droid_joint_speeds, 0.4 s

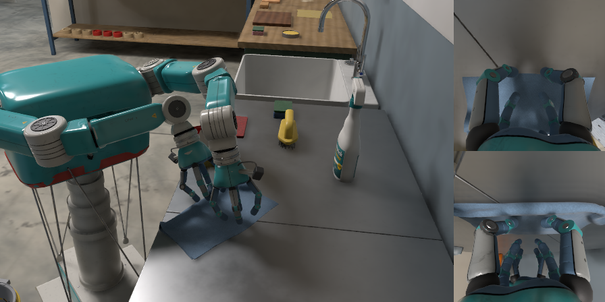R joints 105 5 -63 58 58 -85 20, 578 120 50, 55 7 -83, 48 79 39, 51, tips 0 -33 123, 33 0 123, 0 32 123, -33 0 123. L joints 110 30 -93 48 -80 76 4, 679 132 47, 33 3 -94, 76 -60 24, 52, tips 0 32 123, 32 0 123, 0 -33 123, -32 0 123. Torso joints 297. Camera 1265 -362 653, -68 53 -50, 60 80 2

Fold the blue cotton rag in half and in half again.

[-0.09, -0.04, -0.13, -0.05, -0.02, 0.15, 0.03, 0.59, 0.000, 0.000, 0.000, 0.000, 0.000, 0.000, 0.000, 0.000, 0.000, 0.000, 0.000, 0.000, -0.12, -0.05, -0.03, -0.02, -0.05, -0.12, 0.02, 0.59, 0.000, 0.000, 0.000, 0.000, 0.000, 0.000, 0.000, 0.000, 0.000, 0.000, 0.000, 0.000, 0.002]
